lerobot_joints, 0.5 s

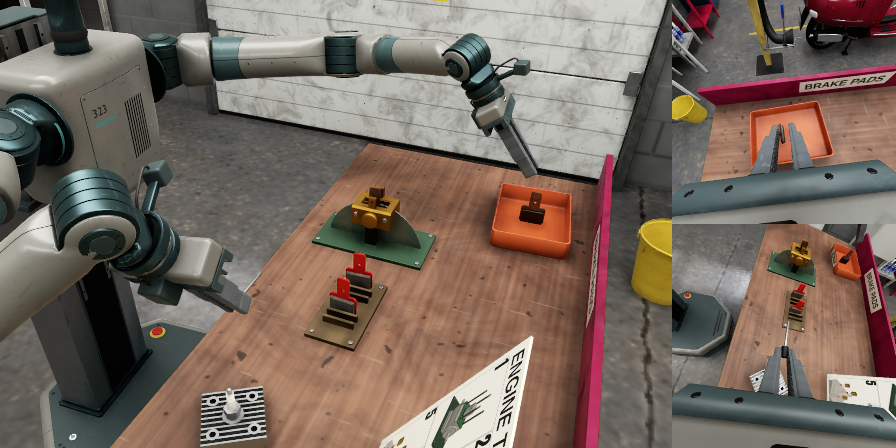R joints 62 67 -30 105 -73 96 -50, 560 -376 183, 22 53 -82, 97 -8 21, 11. L joints 91 25 -76 61 63 -72 34, 919 220 139, 60 -2 -80, -4 -100 0, 18. Torso joints 627. Base. Camera 862 -876 695, -25 79 -56, 95 31 0
{"right_j1.pos": 62.3, "right_j2.pos": 66.5, "right_j3.pos": -29.6, "right_j4.pos": 104.6, "right_j5.pos": -72.9, "right_j6.pos": 95.9, "right_j7.pos": -49.9, "right_grip.pos": 9, "left_j1.pos": 90.9, "left_j2.pos": 24.8, "left_j3.pos": -75.7, "left_j4.pos": 60.7, "left_j5.pos": 63.3, "left_j6.pos": -72.0, "left_j7.pos": 33.7, "left_grip.pos": 14, "t1.pos": 626.9, "forward.pos": 0.0, "left.pos": 0.0, "turn_left.pos": 0.0}

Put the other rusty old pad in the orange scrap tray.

{"right_j1.pos": 62.1, "right_j2.pos": 66.6, "right_j3.pos": -29.7, "right_j4.pos": 104.7, "right_j5.pos": -73.0, "right_j6.pos": 95.7, "right_j7.pos": -50.0, "right_grip.pos": 0, "left_j1.pos": 92.3, "left_j2.pos": 30.9, "left_j3.pos": -76.0, "left_j4.pos": 91.5, "left_j5.pos": 62.0, "left_j6.pos": -84.4, "left_j7.pos": 54.7, "left_grip.pos": 14, "t1.pos": 628.3, "forward.pos": 0.0, "left.pos": -0.1, "turn_left.pos": 0.0}
